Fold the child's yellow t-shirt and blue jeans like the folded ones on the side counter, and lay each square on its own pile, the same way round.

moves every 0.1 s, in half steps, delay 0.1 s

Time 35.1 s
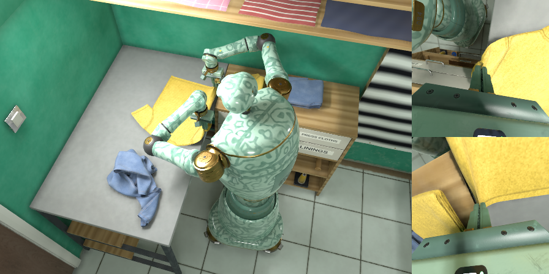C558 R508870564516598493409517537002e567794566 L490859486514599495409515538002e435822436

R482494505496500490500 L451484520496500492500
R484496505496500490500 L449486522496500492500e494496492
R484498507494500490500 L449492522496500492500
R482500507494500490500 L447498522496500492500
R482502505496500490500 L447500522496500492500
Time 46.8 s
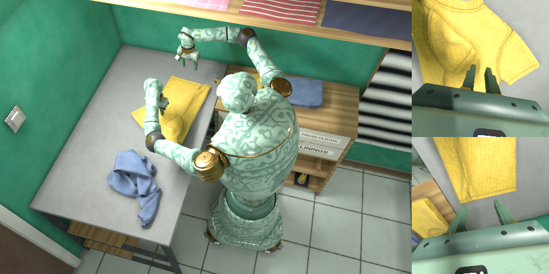C558 R474840569500600500408500538060e545779559 L430858511500600501408499539032e438820441

L474420489e482452499
L484450493
hold
hold
hold
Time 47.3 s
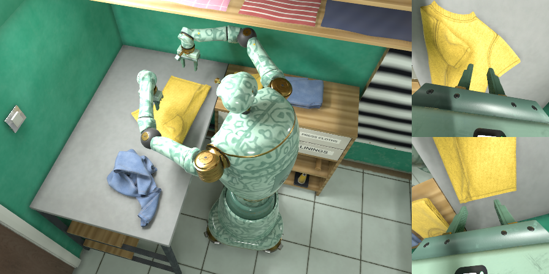C558 R474840569500600500408500538060e545779559 L427849510500600501408499538032e435813440

hold
B501501500
B504502499
B507503498
B510504498
B513505497
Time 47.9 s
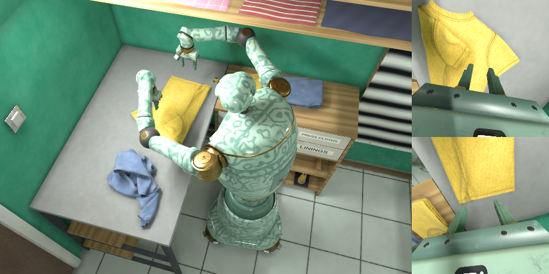C558 R472840570500600500408500539060e543779560 L424849511499600501408499539032e432813442

L500498498 B515506496
B516507496
B518507496
B519508496
B519508495
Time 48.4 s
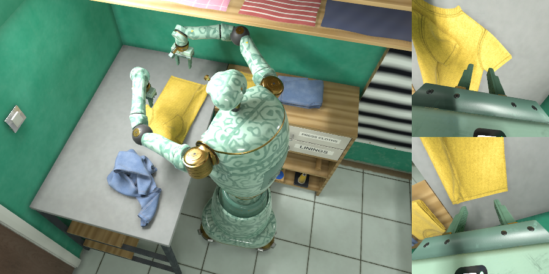C558 R464840575500600500408500540060e535779563 L415849517499600501409499540032e423813447

B519508495
B519508495
B519508496
B517507496
B515507496
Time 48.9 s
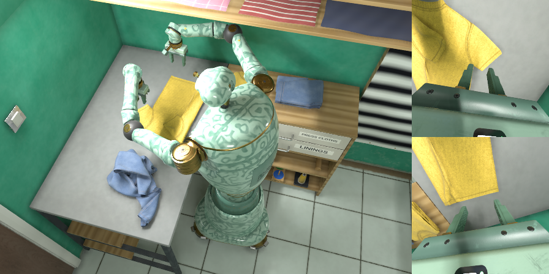C558 R456840580500600500409500542060e527779566 L407849522500600501409499542032e413813452

B513506497
B511505498
B509503498
B506502498
hold
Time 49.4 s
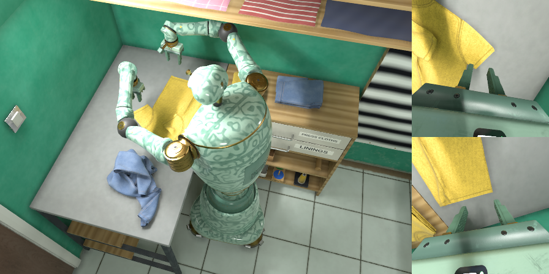C558 R452840582500600500409500542060e523779569 L402849526500600501410499543032e408813455

hold
R498528504500498500492 L494518492500514500500
R492560510500498500484 L485542487500528500500
R485576513500498500500 L479554487500534500500
R487570513502496500492 L479548487500534500500
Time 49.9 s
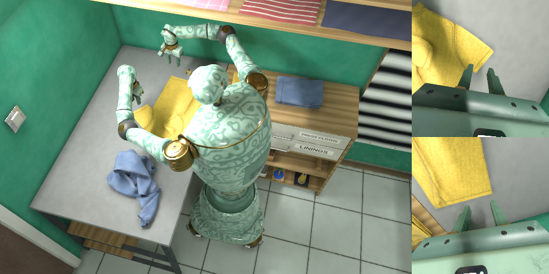C558 R450850584501600499409501541044e520785569 L399857524500600500418500557032e408819453

R489568512502496502500 L483546485500534500500
R489570512500496502492 L483548485500534502500
R489572514 L481550487500534502500
R489568512500498500500 L481546487500532500500
R494540506 L490528492500520500500
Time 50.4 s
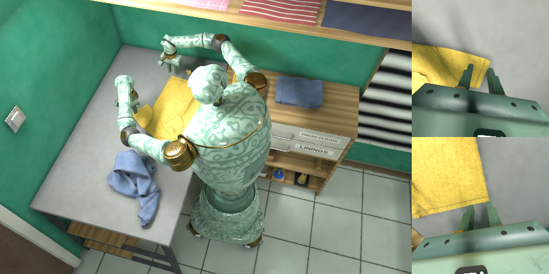C558 R447870588500600499408501538028e514797567 L394870520500600500440500580032e409827450

L498508496
hold
L502498498500500500500
R500504500 L500502500
R504526504 L502524502
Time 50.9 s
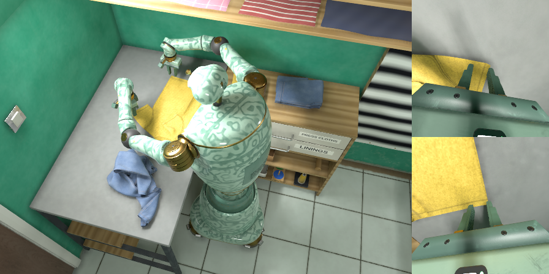C558 R447872588500600500408500538028e514798566 L394872520500600500443500582032e410828450

R508546506502498502500 L506542504502502500500
R506536504 L504532504
L500510500500500500500
L500498498
hold
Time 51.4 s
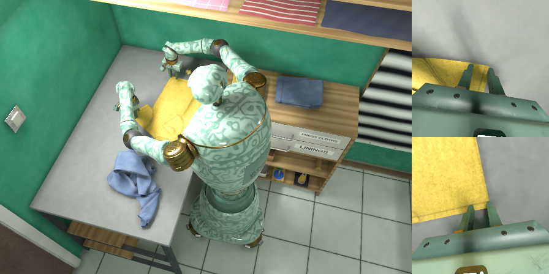C558 R448878589499600501407499537028e514802566 L394878520500600500443500582032e411830450

hold
R500502500 L500502500
R500504500 L500504500
R500504500 L502506500
R502504500 L502506498
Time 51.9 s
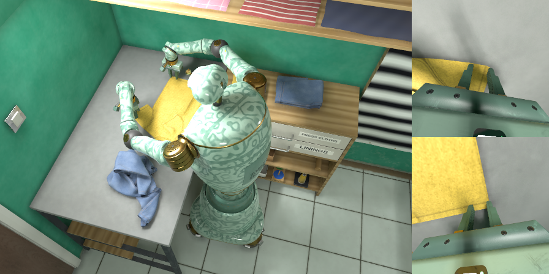C558 R448879589499600501407499537028e514803566 L394879520500600500443500582032e412831450

R502506498 L502506498
R500506498500500500495 L500506500500500500494
R500506500
R500508500
hold
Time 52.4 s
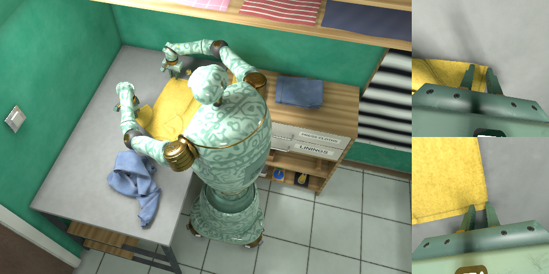C558 R448880589499600501407499538024e513803566 L394879520500600500443500582027e412831450

R500506500500500500496 L502504498500500500495
L502506498
R500506500500500500495 L500506500500500500496
R500504500
R498504500500500500495 L500506500498500500494
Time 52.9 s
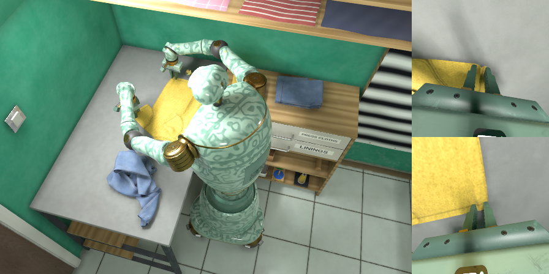C558 R448880589500600500407500538016e513803566 L394879520500600501444499583019e412831450

R498506500
R498506500500500500497 L500506500500500498496
hold
R500506500500500500497 L500506498500498500497
hold
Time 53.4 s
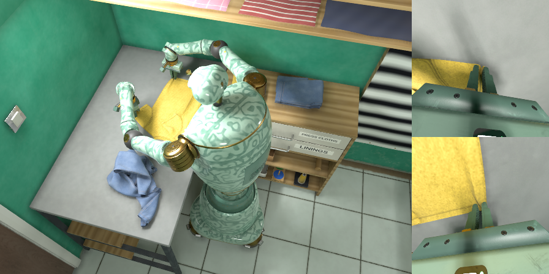C558 R448880589500600500408500538003e513803565 L394879520500600501443500582005e412831450

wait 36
R500508500
hold
R500506500 L500508500
hold
L500506498
hold
hold
hold
hold
hold
hold
hold
hold
hold
hold
hold
hold
hold
hold
hold
hold
hold
hold
hold
hold
hold
hold
hold
hold
hold
hold
hold
hold
R500500500 L500500500500500500500
hold
hold
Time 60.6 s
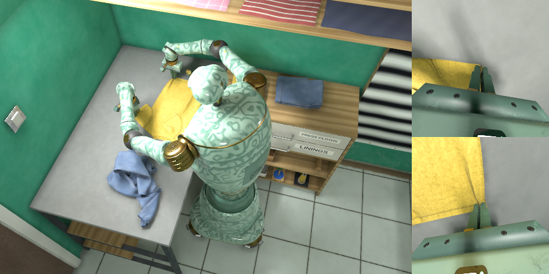C558 R448880589500600500408500538003e513803566 L394879520500600501443499582005e411831450

hold
hold
hold
R500500500 L500500500
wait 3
R500500498500500500506 L500500500500500500504
hold
R502500500
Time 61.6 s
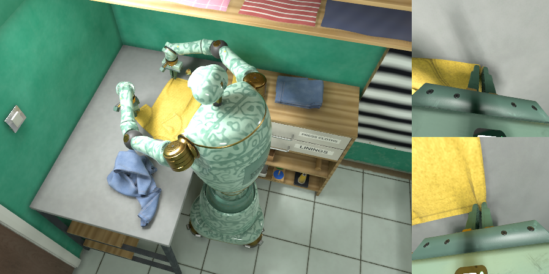C558 R448879589500600500408500538007e513803565 L394879520500600501443500582007e412831450

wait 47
R500500500500500500495 L502500498500500500495
hold
L500500500
hold
hold
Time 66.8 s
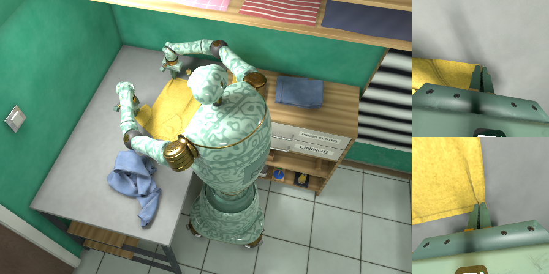C558 R448880589500600500408500538002e513803565 L394879520500600500443500582003e412831450

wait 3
R502496498502500504500 L502486498502492504500
R502492498504498508500 L506470496506486506500
R504484498504498510500 L510460492508484506500
R506480496504500510500 L516458491508482506500
R510480496504500510500 L520458491508482506500
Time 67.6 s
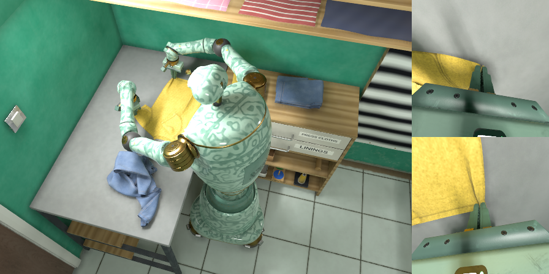C558 R449877589494600503407494537002e519801569 L396872519495600505435493576003e409831446

R512482497504500510500 L525458489508482506500
R512482495504500508500 L531460487508482506500
R514482493504500508500 L535464484506482506500
R516484493504500510500 L539468482506484508500
R518486495504500510500 L543470482506484508500
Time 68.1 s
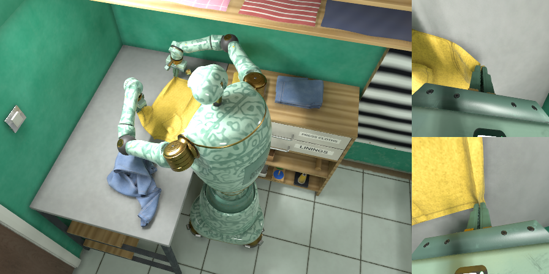C558 R452873587486599506408484537002e529798572 L403862516487599511424483563003e404828441

R520488493504500510500 L547472480506482508500
R520488491504500510500 L549476480506482506500
R520490491504500508500 L551480478504482508500
R520492491504500508500 L553482476504482508500e494474508
R522494491504500508500 L555486477504482508500
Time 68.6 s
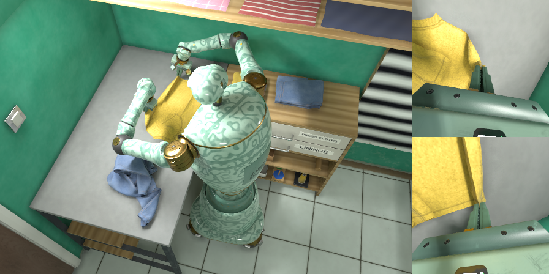C558 R457870585477597510410475536002e540797575 L417855511476596513417473548003e401822440

R524496491504500510500 L557492477504484508500
R524498491504500510500 L555496477504484510500
R523498489504500508500 L555498477504482510500
R522500491504500508500 L555502477504482508500
R522502491504500510500 L555508477504482508500e516464541
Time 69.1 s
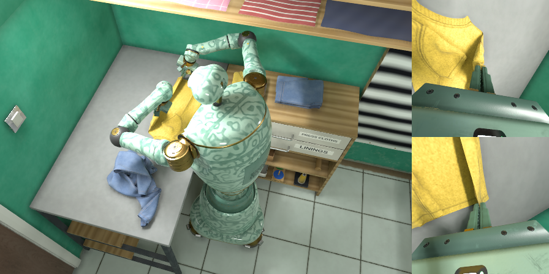C558 R463869583469594513413466535002e551798575 L432854505465593513413463533003e401811447

R520502491504500510500 L553512478502482510500e522466545
R520504491504500510500 L549514480502482510500e528464549
R518506493504500508500 L547516480502482510500e530468547
R518508493504500508500 L545522480502482510500
R516508493504500510500 L541524482502482510500
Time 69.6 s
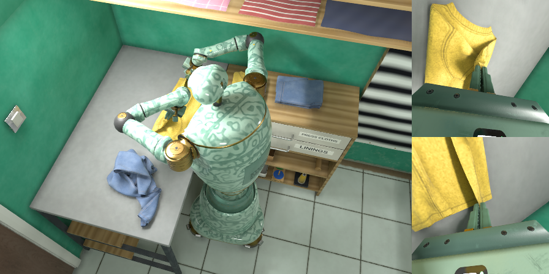C558 R468871581460590516416457534002e560800574 L445858499454589509413454518003e409802460

R516510493504500510500 L537526484502482510500
R514510495506500510500 L531528485502482510500
R510512494506500510500 L527530489502482510500
R508512496504500510500 L523534489500482510500
R506512496504500508500 L518534491500482510500e539514528
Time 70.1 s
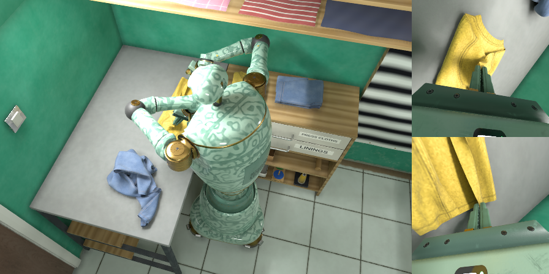C558 R472874579452586520421448532002e567803573 L454866496445583501417445502003e421799472

R506512498504500508500 L512536495500482510500
R504512498504500508500 L508534496500484510500
R502508498502500506500 L504520498
hold
R500498500
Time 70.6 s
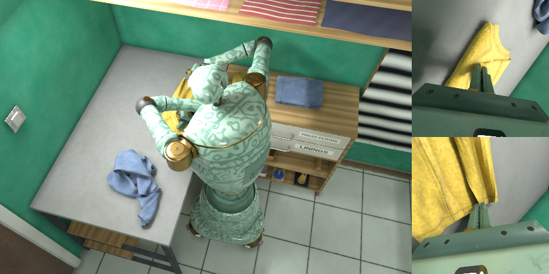C558 R473877579447582522424443531002e569805572 L456874495439579494422438493003e428802476

hold
hold
hold
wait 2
R496498500 L500500500502498500500
R492496502 L498500502
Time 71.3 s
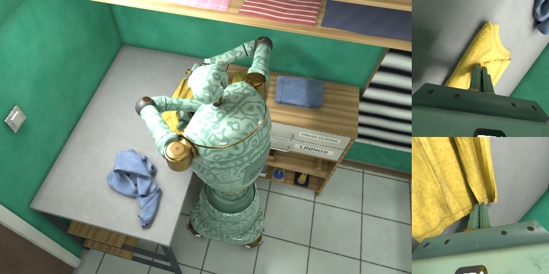C558 R473877579447582522424443531002e569805572 L456874495439579494421439492003e428802475

R492496504 L496500502
R492496504 L496500502
R492496504 L496498502
R492496504500500500510 L496498502500500500510
R498496502500502498505 L500498500500500500505
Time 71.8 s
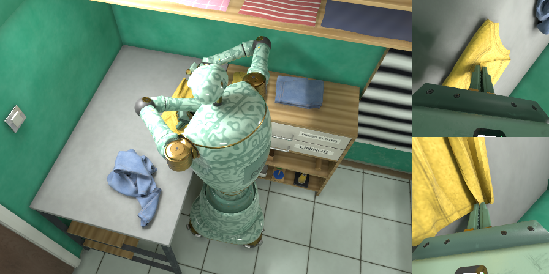C558 R471876580447582521424443531005e567805573 L455874496439579494421439492013e427802475

R502498498498502496507 L504498500500500498500
R504498496498500496497 L508496500500500496505
R506498496498500494504 L508496500502500494511
R506498496498500494500 L506498500
R504496496498500496511 L504498498500500496505
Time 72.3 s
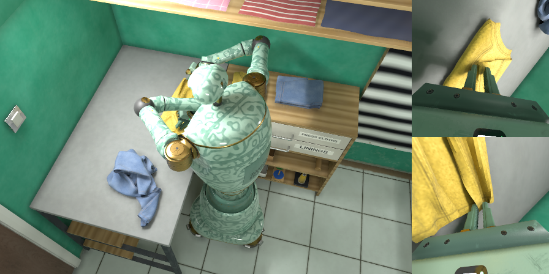C558 R472876580451585521422447532012e566804573 L456873496442581494419442491017e426802475

R506496498498500494500 L506496500500500496500
R506496498498500494512 L506496500500500494500
R506492496496500492500 L508492500500504490500
R508488496494500490500 L510488500501508486503
R508484494495500488500 L512484501501508484500e475514481
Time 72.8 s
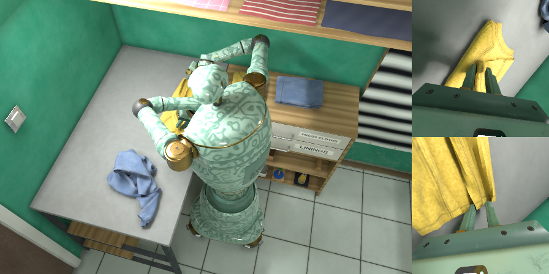C558 R473874579457588518418453534024e565802574 L458872496448586496415448494025e423803472

R510484494495500486503 L512484499501508484500
R510484494495500486500 L510486500501510484500
R510486494495500488500 L510486500501510484503
R510486494495500488500 L512484501501508484500
R508480494495500486512 L508480498501510484511
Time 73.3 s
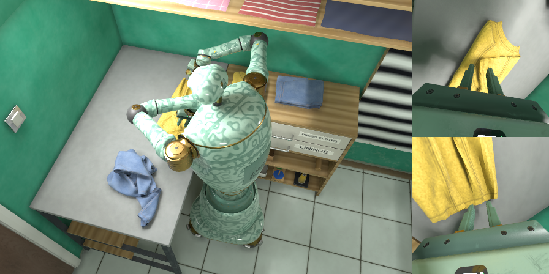C558 R476870578468594513413465536027e563799574 L461868496462592500408462501028e417807467

R503460484495500484500e478468503 L488462493497516482500
R497438472493500482511 L464444490495520480510
R496426466491500482500 L453434488495522478500e439494433
R494426466491498480510 L451432486495522478511e443496431
R493426468493498480500 L453434486495522478500
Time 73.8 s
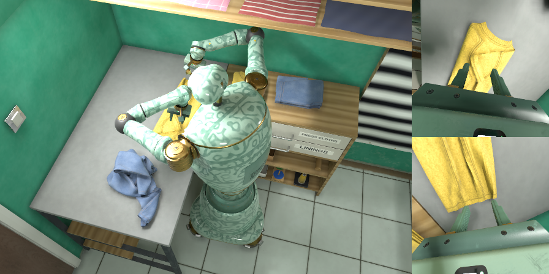C558 R475855571484598507409483537060e555789575 L453853494481598502404481519060e404806452

R496424466493500480511 L453432486495522478510
R496424464491500480500 L453432486495522478500
R495430468491500482500 L455436488495522480500
R497458482 L472460493497514488500e487492473
R500486494
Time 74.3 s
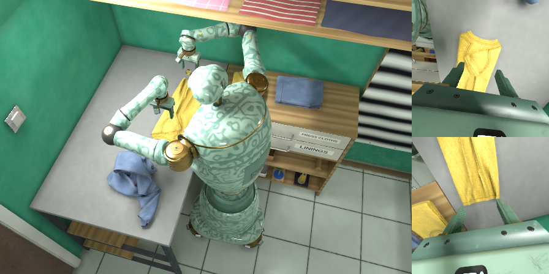C558 R474837564499600500407499538071e546778573 L441837491500600500407500538070e396802438

R502498500
hold
L500500498
R500500498500500498500
hold
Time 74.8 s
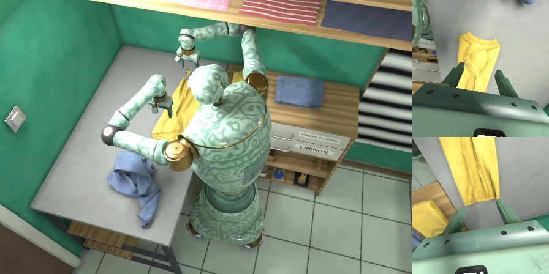C558 R474837564500600500407500538071e546778573 L441837491500600500407500538070e396802438

L500500498
hold
hold
hold
R497508476500514502496 L496510500500514500497
R492518450500528502493 L490518502500526498500
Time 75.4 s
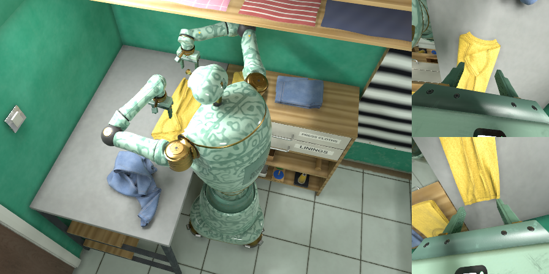C558 R474838562500600500409500542069e545778573 L441838491500600500409500541069e396803438

R491522438500532502500 L488522501502530498495
R491522438500530502497 L488522501502532498494e498522490
R491522440498532502500e474510499 L490522502500532500500e498520490
R491522440498532502497 L488520501502532500497
R491522440498532502500 L488520501502532498500
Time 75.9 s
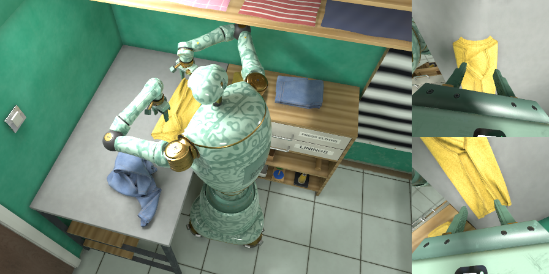C558 R471844545498600500425499567058e538782573 L438844491502600500425501566058e396811436

R493522438498532502497 L488522501500532498497e500520490
R491522440498532502500 L490522504500532500500
R491522440498532502497 L490522502502530500497
R491522440500532502500 L488520501502530498500
R491520440500532502497 L488522501502532498497
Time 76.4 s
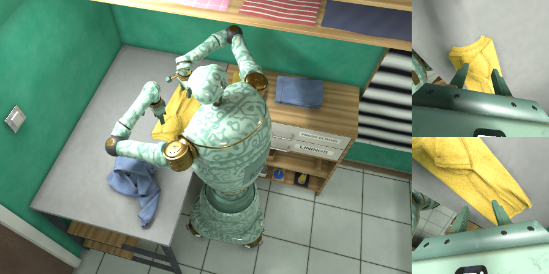C558 R468850529497600500449498586052e527787571 L434850492503600500448502586052e397818433

R493520440498532502500 L488522501502532500500
R493522440498532502497 L490520502500532500497e502516492
R491522440498532502500 L490520502500530498500e502514492
R491522440498532502497 L488522501502530498496
R491522440500532502500 L488522501502532500500
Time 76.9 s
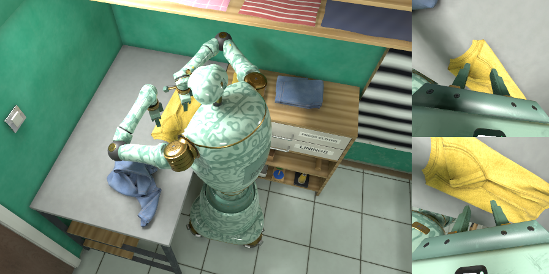C558 R466856512496600501477498597043e515794567 L431857492505600500476502597042e399825431

R493522442500530502497 L488520501502532500497e504514492
R493522442498532502500 L490520502500532498500
R491522440498532502497 L488520501500530498497
R491520440498532502500 L490522502502530500500
R493520440498532502497 L488522501502532500497e504514492
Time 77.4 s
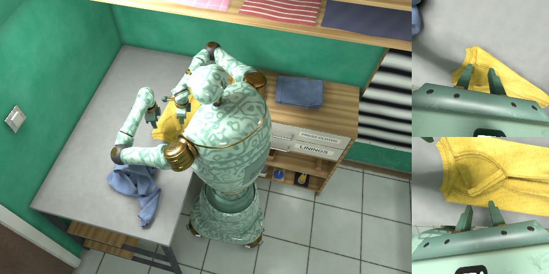C558 R463862496495600502507499600037e502802558 L428863493506600499506501600036e401830429

R493522440500532502500 L490520502502532498500
R491522440500532502497 L488520501502532498497
R491522440498532502500 L488522501502532500500
R493520446498528502500 L490520502502528500500
R496512466500516502500 L496512500500518500500
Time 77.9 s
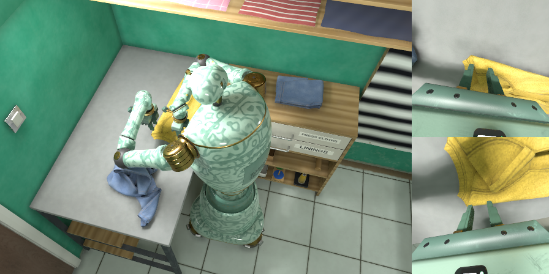C558 R461868480494600503536500593031e491810546 L424869493507600498535500594030e403835428

R499502488500506500500
L500498500e496494500
Le496494500
R502500500
hold
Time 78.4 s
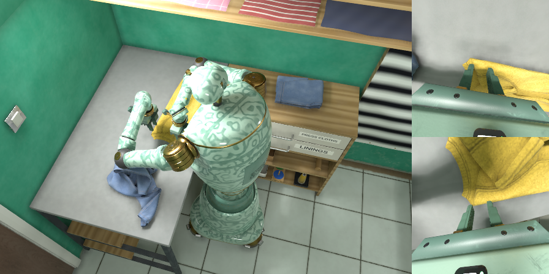C558 R461869479494600503538500592031e490811544 L424869493506600497538500593030e403835428

hold
L502498502
R500500500
hold
R502500500
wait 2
R502516500 L500516500
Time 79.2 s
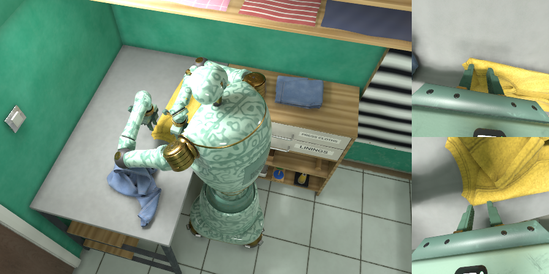C558 R461869479494600503538500592031e490811545 L424869494506600497538500593030e403835428

R506534502500500502500 L498532500
R506540502 L498538500
R506536502 L498534502
R504522500 L498520500
L500506500
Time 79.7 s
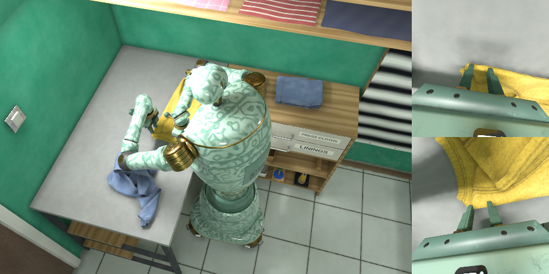C558 R462878479493600503538500592031e492816545 L423877494507600497538500593030e407841427

hold
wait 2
R502502500 L500502498
L500504498
R500504500 L502506500
L502506500
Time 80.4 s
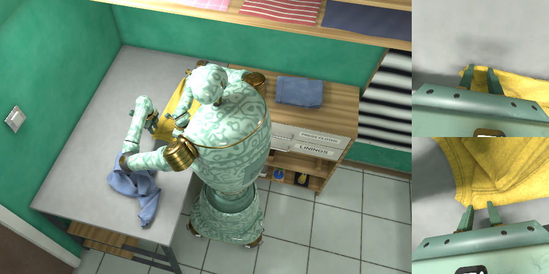C558 R462878480493600503538500593031e492817545 L423878494506600497538500593030e407842427

R500504498
R500504498500500500495 L500504500500500498495
hold
L500504498500500500500
R500504502
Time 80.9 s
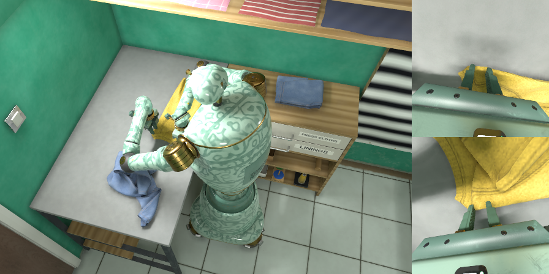C558 R462879479493600503538500593026e492817545 L423878494507600498538500593025e407842427

R500504502500500500496 L500504500500500500496
R500504502
R500504502500500500495 L502506498500500500496
hold
R500506502502500500496 L500504498498500500495
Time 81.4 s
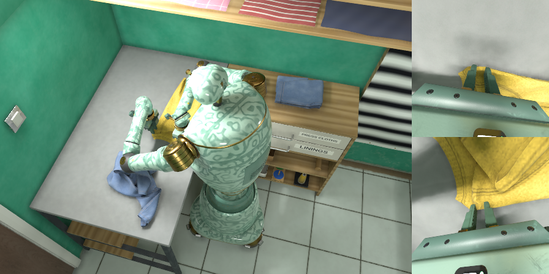C558 R462879479493600502538501593018e492817545 L423879494507600498538499593019e408842426

hold
R500504502500500498495 L502506500500500500495
hold
R500506502502500500495 L500506498500500500495
R500506502502500500495 L500504498498500500495
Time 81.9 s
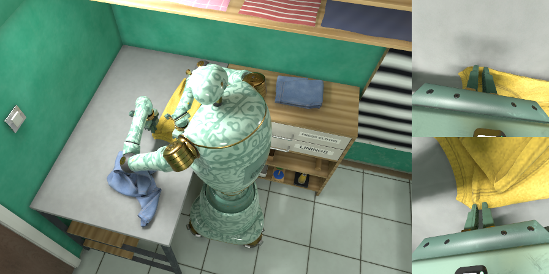C558 R462879479493600503538500593003e492817545 L423879494507600498538499593002e408842426

hold
L502506500
hold
R500504502
hold
hold
R500506500
L500504500
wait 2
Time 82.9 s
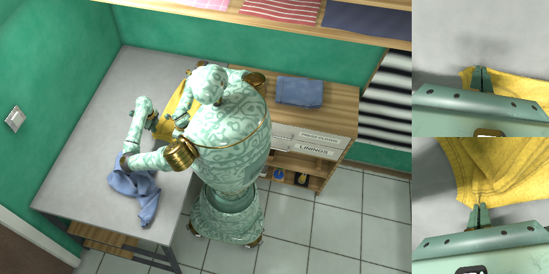C558 R462879479493600503537500593003e492817545 L423879494507600497538500593001e407842427

hold
hold
L502506498
hold
L500504500
R502504502
hold
R500506502
hold
L502506498
hold
hold
hold
hold
L500504500500500500500
hold
L502506500
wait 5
L500504498
hold
L502506500
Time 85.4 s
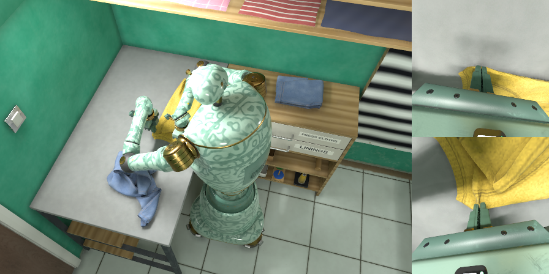C558 R462879479493600503537500593003e492817545 L423879494507600498538500593001e407842426

hold
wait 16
L500488500500500502509
L502478500500500504527
L506482502502500504500
L508490504504500506518
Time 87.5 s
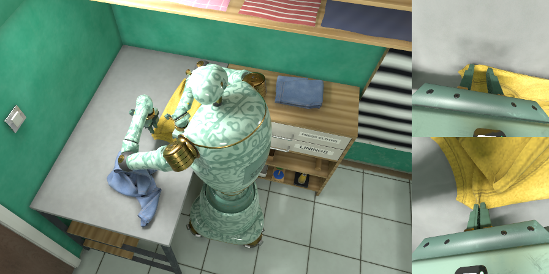C558 R462879479493600503537500593003e492817545 L424875494504600498538500593028e406840427

L508494504504500506500
L508496504502500506500
L506510502
L502522500
L500518500
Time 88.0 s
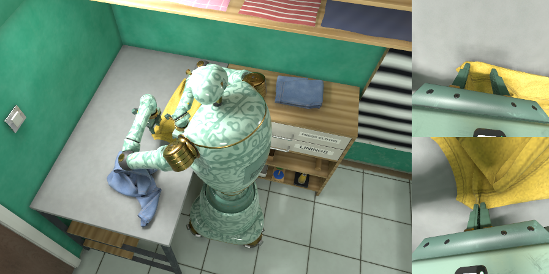C558 R462879479493600503537500593003e492817545 L425877495500600500538500593046e407841428

hold
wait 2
L500502500
L500504500
L500506500
L500506500
